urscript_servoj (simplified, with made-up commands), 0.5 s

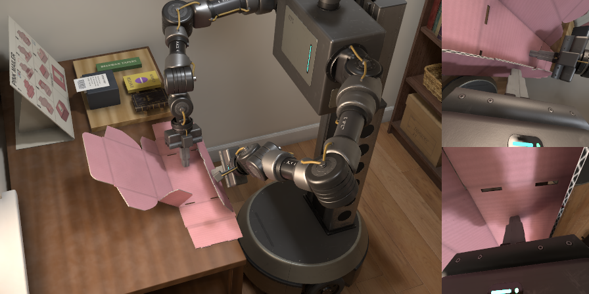R joints 87 1 -107 82 -57 0 76, 518 50 797, 3 26 -97, -100 -8 -5, 0. L joints 87 54 -119 128 -19 -19 -30, 454 166 844, 33 -61 -72, 0 -76 65, 0. Torso joints 684. Base. Camera 871 1309 2096, -26 -68 -69, -94 34 2
right: servoj([1.5250, 0.0184, -1.8748, 1.4354, -1.0018, 0.0058, 1.3329])
right: rq_move(255)
left: servoj([1.5250, 0.9495, -2.0686, 2.2268, -0.3301, -0.3295, -0.5197])
left: rq_move(255)
set_torso([0.684])
set_base([0.000, 0.000, 0.0000])

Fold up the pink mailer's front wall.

right: servoj([1.5116, 0.0147, -1.8840, 1.4165, -0.9959, 0.0103, 1.3197])
right: rq_move(254)
left: servoj([1.4811, 1.1403, -2.1418, 2.3578, -0.3207, -0.3496, -0.6810])
left: rq_move(254)
set_torso([0.683])
set_base([0.000, 0.000, 0.0002])
